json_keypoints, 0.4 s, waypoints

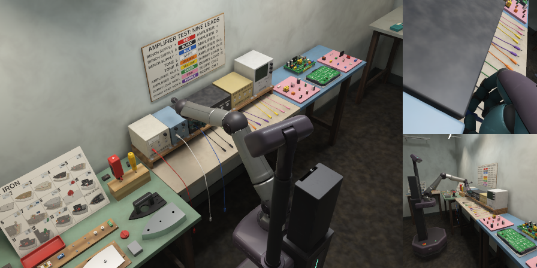R 690 -122 907, 15 7 -99, -1 -100 -7, 0, tips 16 36 106, 19 55 109, 7 45 63, -10 43 56, -22 42 51. Base. Camera -466 764 2113, 59 -47 -65, -66 -75 -6
{"arm": {"points": [671.9, -130.0, 1025.4, 689.9, -112.1, 907.7, 689.7, -132.0, 906.4], "thumb": [16.3, 36.3, 106.4], "index": [18.5, 55.3, 108.6], "middle": [6.8, 44.6, 63.3], "ring": [-10.2, 43.0, 56.4], "little": [-21.9, 41.6, 51.3]}, "base": [0.0, 0.0, 0.000]}

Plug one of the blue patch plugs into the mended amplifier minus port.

{"arm": {"points": [682.8, -127.6, 1027.5, 701.3, -109.4, 909.9, 701.1, -129.4, 908.4], "thumb": [20.7, 55.8, 93.8], "index": [23.5, 35.7, 93.7], "middle": [6.8, 44.6, 63.2], "ring": [-10.3, 43.2, 56.0], "little": [-21.5, 41.7, 51.4]}, "base": [-0.5, 0.5, 0.000]}
